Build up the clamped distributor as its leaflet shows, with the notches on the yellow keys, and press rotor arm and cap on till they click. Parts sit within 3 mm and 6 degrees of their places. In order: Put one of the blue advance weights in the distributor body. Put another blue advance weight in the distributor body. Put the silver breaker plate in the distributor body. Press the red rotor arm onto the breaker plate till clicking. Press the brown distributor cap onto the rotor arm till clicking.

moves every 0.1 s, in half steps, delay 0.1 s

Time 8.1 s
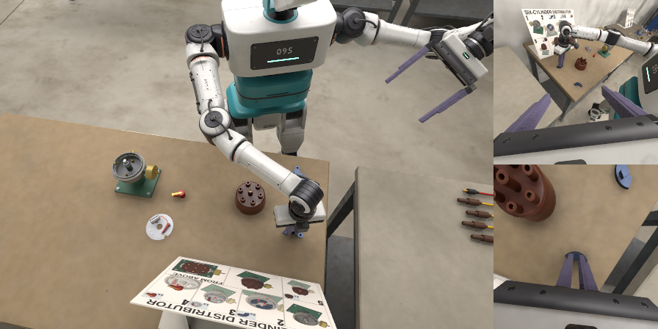C560 R533723318500600500599500513014e478658370 L604650386430565468437466570128e657661459

R500490500
R500478500500500500496
R500462500
R500450500
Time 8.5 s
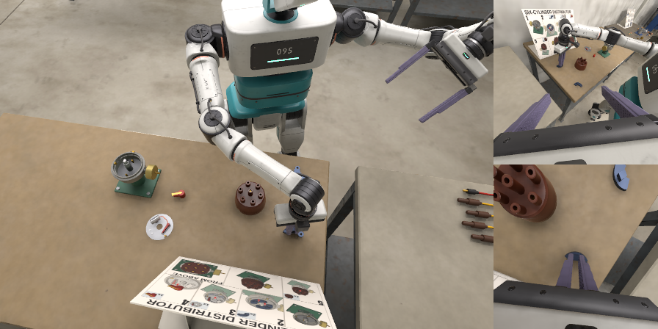C560 R533719318500600500599500513014e478656369 L604650386430565469437466570128e657661459

R500448500
R500454500
R500474502
hold
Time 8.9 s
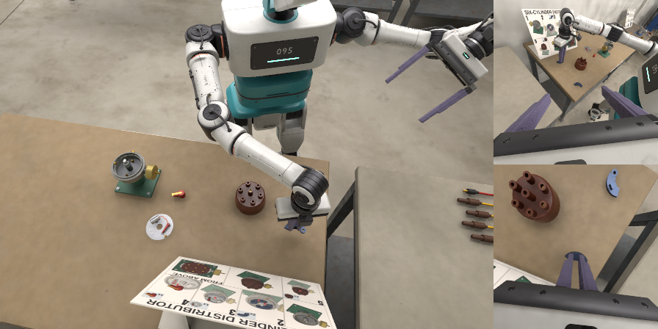C560 R533710318500600500599500513014e479651369 L604650386430565468437466570128e657661459

R500500500
hold
B500500499
B500500490
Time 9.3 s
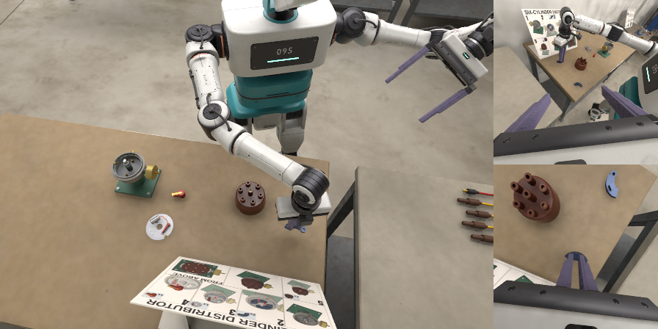C560 R533710318500600500599500513014e479651369 L604650386430565469437466570128e657661459

B500500473
R496500499 B500500456
R494500499 L496500497 B500500445
B500500440
